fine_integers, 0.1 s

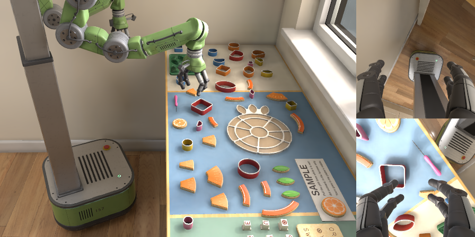R 441 -360 74, 0 1 -100, -44 90 1, 62, tips 18 -44 147, 18 35 147, -18 35 147, -18 -35 147. L 300 169 73, 2 -1 -100, 8 -100 1, 126, tips 18 74 147, 18 -74 147, -18 -74 147, -18 74 147. Base. Camera -145 -1445 825, 35 72 -60, 91 -42 2
44074,-36003,7404,-7159,30544,160,6247,1842,-4368,14706,1842,3479,14710,-1842,3479,14710,-1842,-3476,14711,30032,16903,7312,31324,1291,243,12610,1844,7401,14657,1842,-7408,14653,-1842,-7408,14653,-1842,7408,14653,0,0,0

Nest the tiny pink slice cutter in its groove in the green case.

42191,-42694,6255,-9133,29980,-10,4922,1842,-3368,14706,1842,2879,14710,-1842,2879,14710,-1842,-2876,14711,25589,18027,6793,31361,1567,-27,12610,1844,7400,14657,1842,-7408,14653,-1842,-7408,14653,-1842,7408,14653,-1,1,0
